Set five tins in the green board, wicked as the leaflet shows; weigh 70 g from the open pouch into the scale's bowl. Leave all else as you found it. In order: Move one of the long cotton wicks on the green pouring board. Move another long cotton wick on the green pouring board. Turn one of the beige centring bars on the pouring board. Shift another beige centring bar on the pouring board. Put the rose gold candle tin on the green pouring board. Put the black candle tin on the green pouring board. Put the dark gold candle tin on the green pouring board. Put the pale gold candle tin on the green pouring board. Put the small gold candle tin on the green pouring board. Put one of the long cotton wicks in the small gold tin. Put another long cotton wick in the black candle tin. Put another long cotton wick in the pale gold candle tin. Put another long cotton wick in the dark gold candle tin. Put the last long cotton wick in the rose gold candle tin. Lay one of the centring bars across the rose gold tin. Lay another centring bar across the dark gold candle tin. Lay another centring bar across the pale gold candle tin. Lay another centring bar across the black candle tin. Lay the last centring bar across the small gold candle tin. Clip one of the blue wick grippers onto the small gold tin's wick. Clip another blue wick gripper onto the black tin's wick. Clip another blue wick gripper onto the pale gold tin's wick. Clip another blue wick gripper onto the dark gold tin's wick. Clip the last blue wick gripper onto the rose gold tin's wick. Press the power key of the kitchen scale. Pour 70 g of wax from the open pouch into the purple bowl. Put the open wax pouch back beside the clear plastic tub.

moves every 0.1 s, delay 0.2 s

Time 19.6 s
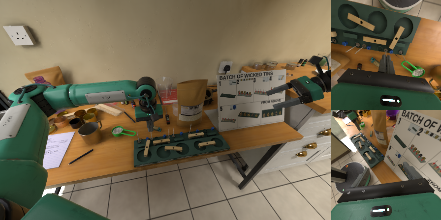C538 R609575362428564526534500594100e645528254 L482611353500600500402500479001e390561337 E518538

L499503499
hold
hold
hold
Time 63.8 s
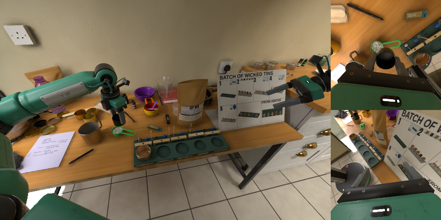C538 R609574362428564526534500594100e645528255 L448601359500600500579500439054e365565316 E518538

L553498484e538501533
L553498486e541502532
L553500487e547503531
L553499487e547501528
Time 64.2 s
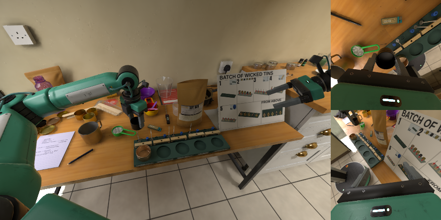C538 R609574362428564526534500594100e645528255 L470601352500600500579500439054e380565330 E518538

L554501487e548494525
Re499503503 L555502488e550488523
L555502490e552491520
L554500491e554496517
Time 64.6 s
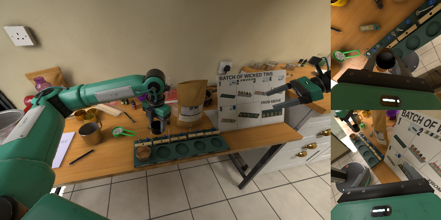C538 R609575362428564526534500594100e645528254 L496603347500600500579500438054e405565344 E518538

L554497493
L555499493
L555499495
L553500497
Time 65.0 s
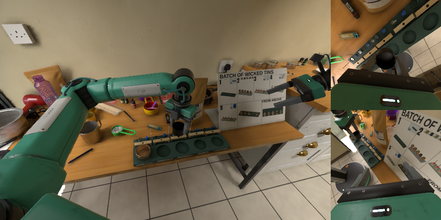C538 R609573362428564526534500594100e645527254 L520600344499600500579500439054e428561350 E518538

L545510498
L532529498
L517541499
L506540499
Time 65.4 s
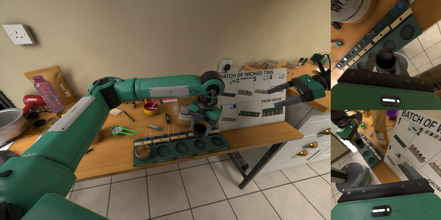C538 R609573362428564526534500594100e645527254 L539606343499600500579501438054e447563351 E518538

L499527499
L498513498
hold
hold
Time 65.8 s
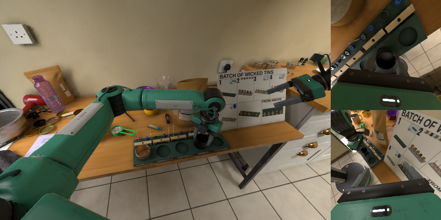C538 R609573362428564526534500594100e645527254 L541618342500600500579500439054e448569350 E518538

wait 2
L498499500
L497499500
hold
L498499499
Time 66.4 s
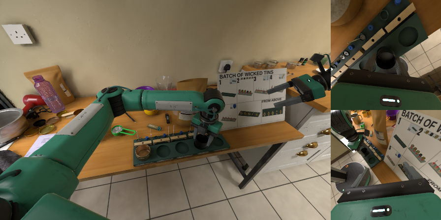C538 R609573362428564526534500594100e645527254 L540618343500600500579500439054e448569350 E518538

hold
hold
L499500500505500496500
L499500501509500493500
L498500501511500491500
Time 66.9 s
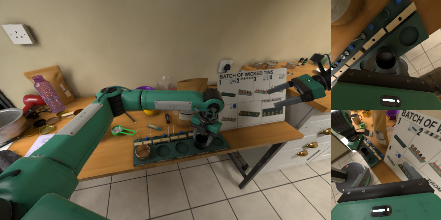C538 R609573362428564526534500594100e645527254 L540618342500600501579500439054e447569350 E518538

L498501500511500491500
L498506500
L498511500502501498500
L499510500
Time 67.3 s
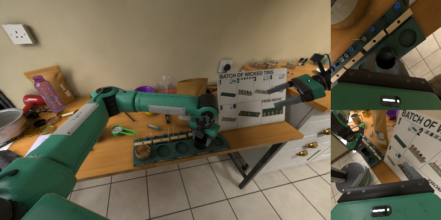C538 R609573362428564526534500594100e645527254 L540619343512598516579500438054e442570351 E518538

L499505499
hold
hold
hold
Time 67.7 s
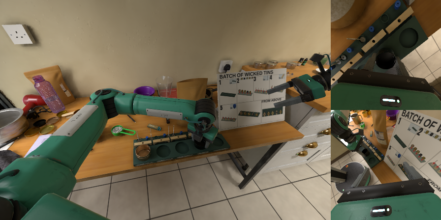C538 R609573362428564526534500594100e645528254 L540622343513598516578500438054e441571351 E518538

L498490499
L498480498
L499481498
L499492498
hold
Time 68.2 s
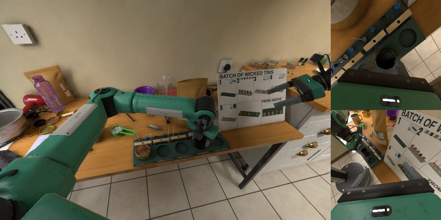C538 R609573362428564526534501594100e645527254 L540617342513598516578500438054e441569351 E518538

hold
L500501501497499503500
L501503502495499505500
L502507501496500503500
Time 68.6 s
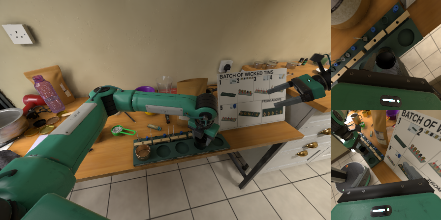C538 R609573362428564526534500594100e645527254 L540617342513598516578500438054e442569351 E518538

L500509500
L499510500
L499509500
L500506500
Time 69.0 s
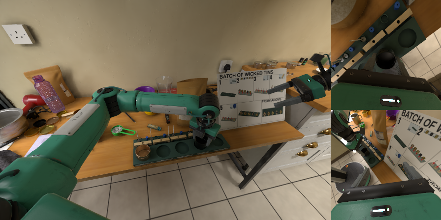C538 R609573362428564526534500594100e645527254 L540620343509599511579500438054e444570350 E518538

L500504501
hold
hold
L499492501
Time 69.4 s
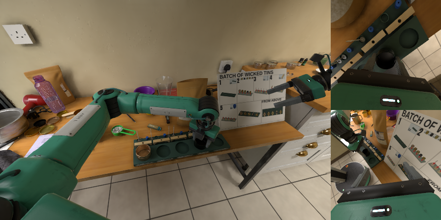C538 R609573362428564526534500594100e645528255 L541622343509599512579500438054e444571351 E518538

L499482501
L499482500
hold
hold
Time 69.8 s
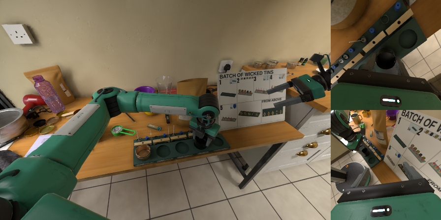C538 R609573362428564526534501594100e645527254 L541617343509599511579500438054e444569350 E518538

hold
L499501499501500499500
L498503498503500498500
L498507499
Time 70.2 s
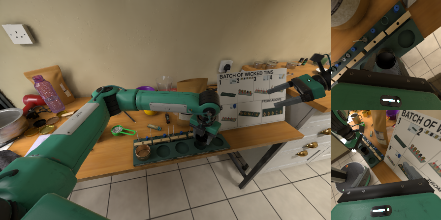C538 R609573362428564526534500594100e645527254 L541617343509599512579500438054e444569351 E518538

L498509499
L498510500
L498510499
L499508499
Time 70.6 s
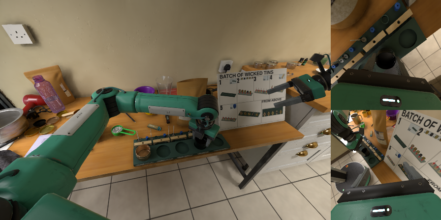C538 R609573362428564526534500594100e645527254 L540621343510599514579500438054e443571350 E518538

L499506499
hold
hold
L499491501
L499481501
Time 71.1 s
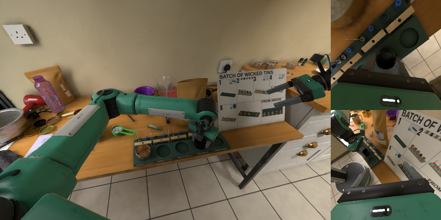C538 R609573362428564526534500594100e645528255 L540622343510599514579500438054e443572351 E518538

L499482500
hold
L499498499
hold
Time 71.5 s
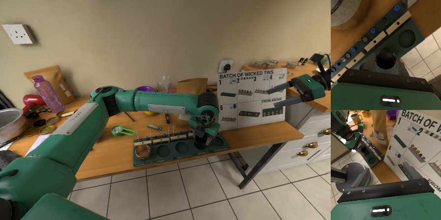C538 R609573362428564526534500594100e645528254 L540617343510599514579500438054e443569351 E518538

hold
L500501499
L500503498
L499507498
L498509498
L499510499
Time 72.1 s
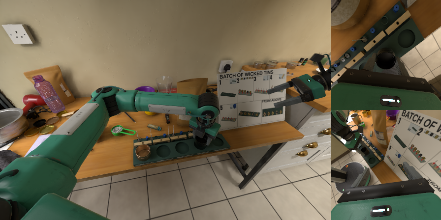C538 R609573362428564526534500594100e645527254 L540618343510599514579500438054e443570351 E518538

L500510499
L500507499
L499504499
hold
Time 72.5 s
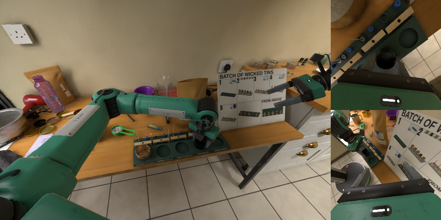C538 R609573362428564526534500594100e645527254 L540622343510599514579501438054e443572350 E518538

hold
L499499499496500502500
L499495500492500505500
L499493500491500507500
L499494500492500507500
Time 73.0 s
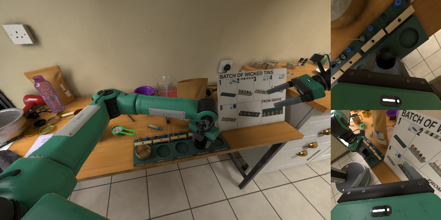C538 R609573362428564526534500594100e645528254 L540622343508599510579500438054e445572350 E518538

L499498499495500505500
L499502499
L499504499
L499504499
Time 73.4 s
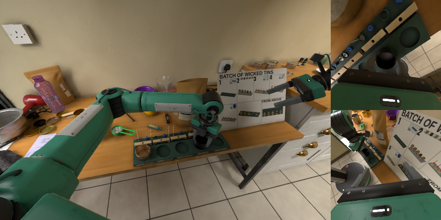C538 R609573362428564526534500594100e645527254 L540621343500600500579500438054e448571350 E518538

L499504500
L499503500
L499501500
hold
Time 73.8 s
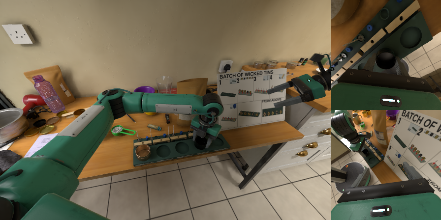C538 R609573362428564526534500594100e645527254 L540623343500600500579501438054e448572350 E518538

L499500500
hold
L499500500500500499515
L499500500500500500511
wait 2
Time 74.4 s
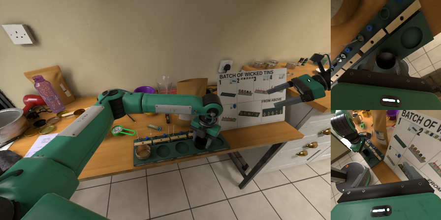C538 R609573362428564526534500594100e645527254 L540623343500600500579500438069e448572350 E518538

hold
hold
L499497499
L499486498
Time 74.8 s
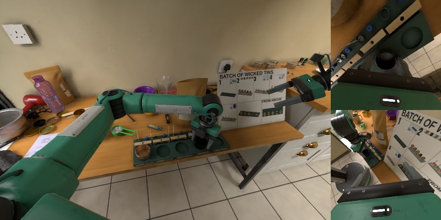C538 R609573362428564526534500594100e645527254 L540623343499600500579501438065e448572350 E518538

L499474498
L496462500
L489457502
L471466505500502499500
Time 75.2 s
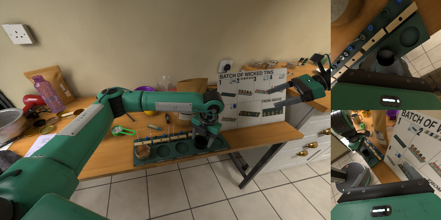C538 R609573362428564526534500594100e645527254 L540616342500600500579500438065e448567350 E518538

L453482508500503500500
L445493510500504500500
L445497511499504500500
L445499510499504500500e447498492
